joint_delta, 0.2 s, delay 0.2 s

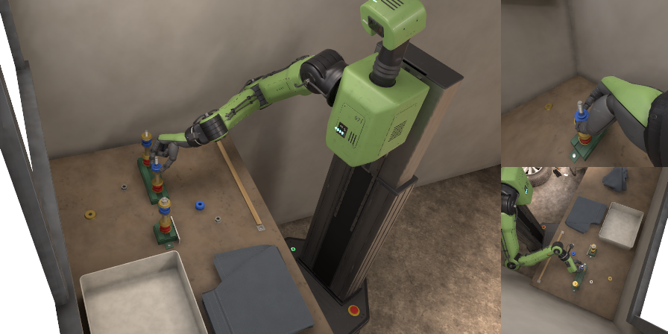R joints -9 44 123 -80 113, 473 -395 943, 59 11 -80, 19 -98 1, 14, tips 15 26 124, 15 66 126, 7 44 64, -10 42 56. Torso joints 741. Base. Camera 1037 522 2109, -50 -47 -73, -76 64 11

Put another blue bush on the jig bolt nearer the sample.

R495500495512499486t500510498i501490497m500500500r500500500 B500500500
